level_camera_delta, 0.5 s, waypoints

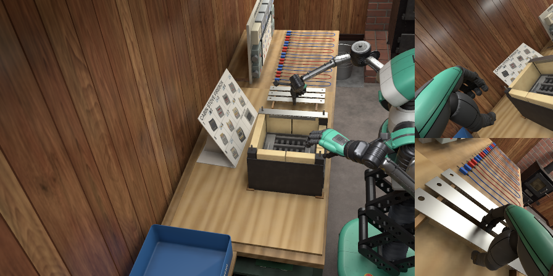R 320 1315 1868, 2 100 9, 25 -9 97, 44, tips 15 17 124, 24 76 125, 6 76 124, -10 40 66, -22 39 60. L 268 952 1062, -37 82 44, 53 57 -62, 42, tips 15 -18 125, 22 -75 126, 4 -75 125, -13 -76 122, -28 -77 109. Base. Camera 1360, -7 63 77, 99 11 0

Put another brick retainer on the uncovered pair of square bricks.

R499502496500500500501t500500500i499501500m500501501r500500500l500500500 L500500500t500500500i500500500m500500500r500500500l500500500 B500500500
